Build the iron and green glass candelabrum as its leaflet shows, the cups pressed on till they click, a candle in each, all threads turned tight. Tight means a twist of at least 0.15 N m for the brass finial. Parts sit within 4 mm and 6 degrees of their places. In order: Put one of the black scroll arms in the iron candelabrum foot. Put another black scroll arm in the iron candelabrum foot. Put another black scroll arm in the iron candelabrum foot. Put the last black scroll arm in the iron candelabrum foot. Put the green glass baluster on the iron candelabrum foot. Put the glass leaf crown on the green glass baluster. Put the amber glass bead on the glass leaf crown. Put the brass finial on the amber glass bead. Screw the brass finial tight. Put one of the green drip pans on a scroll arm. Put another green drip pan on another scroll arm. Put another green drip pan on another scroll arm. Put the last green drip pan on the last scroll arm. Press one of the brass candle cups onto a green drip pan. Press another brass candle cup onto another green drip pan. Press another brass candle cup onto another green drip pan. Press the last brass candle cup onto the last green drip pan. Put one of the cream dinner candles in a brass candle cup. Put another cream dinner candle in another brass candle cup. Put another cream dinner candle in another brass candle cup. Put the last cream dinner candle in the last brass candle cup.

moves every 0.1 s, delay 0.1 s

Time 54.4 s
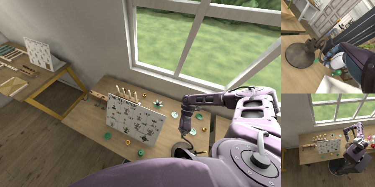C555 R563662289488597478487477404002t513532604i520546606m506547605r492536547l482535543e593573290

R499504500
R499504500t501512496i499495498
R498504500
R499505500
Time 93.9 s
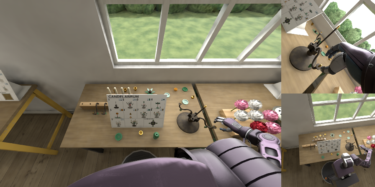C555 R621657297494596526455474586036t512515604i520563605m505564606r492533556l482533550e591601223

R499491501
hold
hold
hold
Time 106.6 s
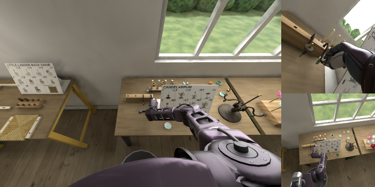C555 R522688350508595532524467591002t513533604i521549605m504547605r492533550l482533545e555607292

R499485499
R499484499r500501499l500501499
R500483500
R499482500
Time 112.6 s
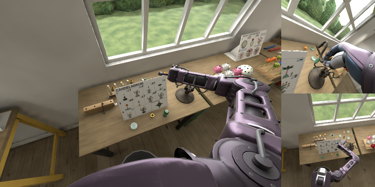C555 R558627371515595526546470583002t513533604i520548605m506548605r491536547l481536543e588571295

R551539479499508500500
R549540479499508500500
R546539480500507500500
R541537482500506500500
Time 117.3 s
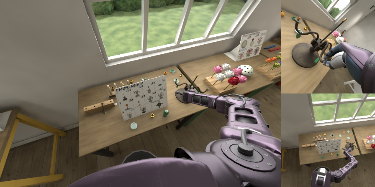C555 R595667357521597513568476569002t513534604i520549606m506548605r491536547l481536543e589585288

R499505500
R499508499
R499508499
R499508499
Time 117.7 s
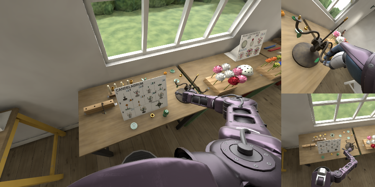C555 R595668357521597513568476569002t513534604i520549606m506547605r491536547l481536543e588586288

R499506499t500513495
hold
R499500499
hold
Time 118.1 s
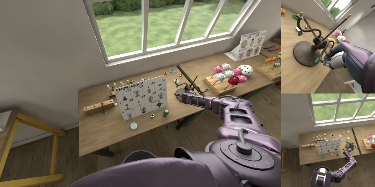C555 R595672357521597513568476569002t513534604i520549606m506547605r491536547l481536543e586588288

hold
Rt500507498i500497499m500497499
Rt501500500i500499500m500499500
Rt500498500i500502500m500502500
Rt500496500i500505500m500504500
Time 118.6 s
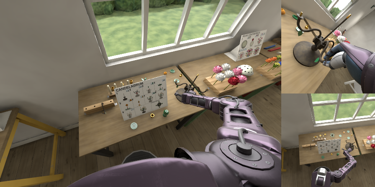C555 R595672357521597513568476569004t514532605i520549606m506548605r491536547l481536543e586588288

Rt499489500i499510500m500511500r500500501l500500501
Rt499482499i500514499m500516499r500500503l501497503
Rt499486500i500510500m500512500r500499503l500499503
Rt500493500m499506500r500498506l501498504
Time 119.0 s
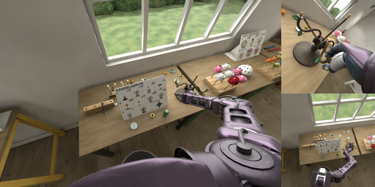C555 R595672357521597513568476569030t513519604i520561605m506561605r491536549l482534545e586588288

Ri500501500
Rr500500503l501499503
R499496499r500500502
R499489499
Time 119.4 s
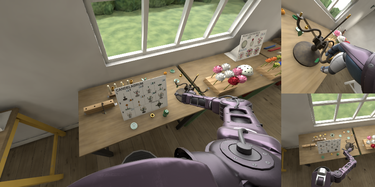C555 R595672357521597513568476569036t513515605i520564605m505564605r491535554l482533549e586588288

R499481499l500500501
R499475500
R500476499
R499481499
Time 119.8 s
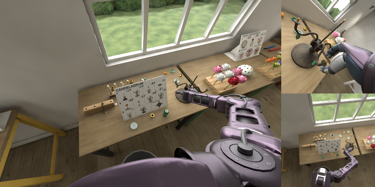C555 R595664357521597514568475569036t513515605i520564605m505564605r491534555l482533550e589584287

R499488499e505490501
R499494500e502494502
hold
R499499499
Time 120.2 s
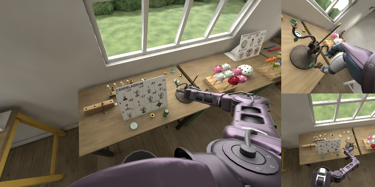C555 R595660357521597514568475569036t513515605i520564605m505564605r491534555l482533550e592580287

hold
R499498497
R498495491500499500500
R498492481500498500500
R498493466501496500500
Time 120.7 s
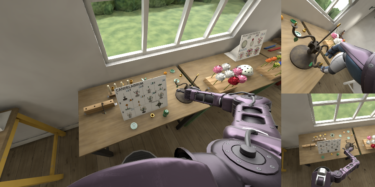C555 R595660356521597514568476570036t513515605i520564605m505564605r491534555l482533550e593580286

R498495454501495500500
R497499452502495501500
R496502458501496501500
R497506470501497501500
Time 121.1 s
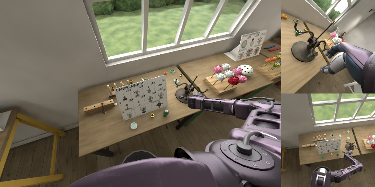C555 R594658342520597516563475573036t513515605i520564605m505564605r491534555l482533550e600575278

R498507481
R498506491
hold
R499500499
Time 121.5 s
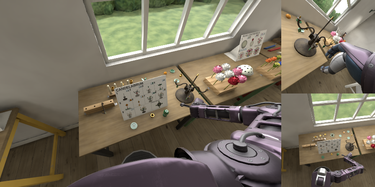C555 R593660333519597518562474574036t513515605i520564605m505564605r491534555l482533550e603575274

hold
hold
B500502501
B500509505
B501519511
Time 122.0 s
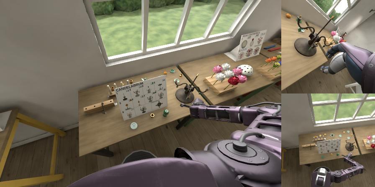C555 R593660333519597518562474574036t513515605i520564605m505564605r491534555l482533550e602575274

B501529518
B501539524
B500547528
B500554532
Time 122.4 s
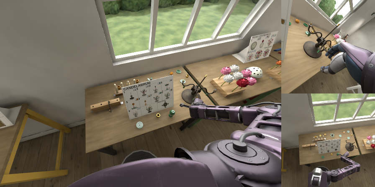C555 R592660332519597518562475574036t513515605i520564605m505564605r491534555l482533550e601575274

B500560536
B501565539
B501568541
B500570543
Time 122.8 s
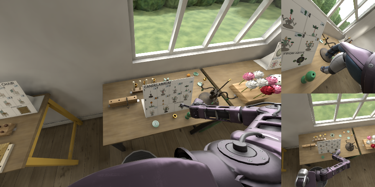C555 R593660333519597518562475574036t513515605i520564605m505564605r491534555l482533550e602575274

B499572543
B500569541
B500567540
B500563539
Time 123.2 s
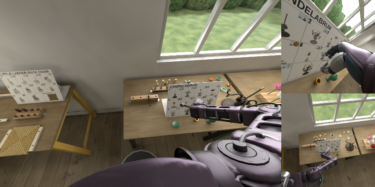C555 R593660333519597517562474574036t513515605i520564605m505564605r491534555l482533550e603575273

B500557535
B501551531
B501543526
B501534520
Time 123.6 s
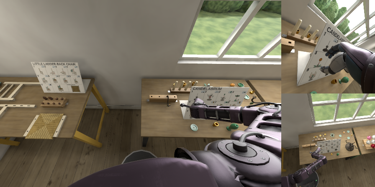C555 R594660333519597517562474574036t513515605i520564605m505564605r491534555l482533550e603575274

B501524514
B500514509
hold
hold
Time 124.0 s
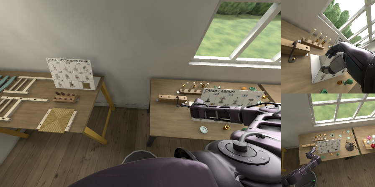C555 R594660333519597518562474574036t513515605i520564605m505564605r491534555l482533550e604575274

hold
hold
hold
R490500505500499500500
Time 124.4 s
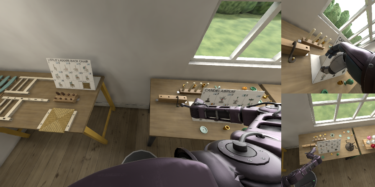C555 R593660333519597518562475574036t513515605i520564605m505564605r491534555l482533550e602575274

R484504511501498500500
R475512520501496501500
R470520525502495501500
R468523524502494501500
